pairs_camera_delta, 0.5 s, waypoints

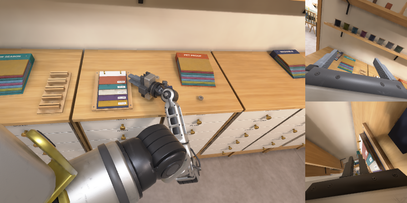R -98 -107 758, -81 -40 43, -1 73 68, 16. L -539 -33 170, -31 -73 61, 95 -27 17, 110. Base. Camera 622, 11 -61 -78

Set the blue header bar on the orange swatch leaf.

R: position x=+32 y=-4 z=-4 rotation rx=+23.1 ry=-1.0 rz=-20.4 grip=+22 | L: position x=+0 y=+0 z=+0 | base forward=+0 left=+0 turn_left=+0.0
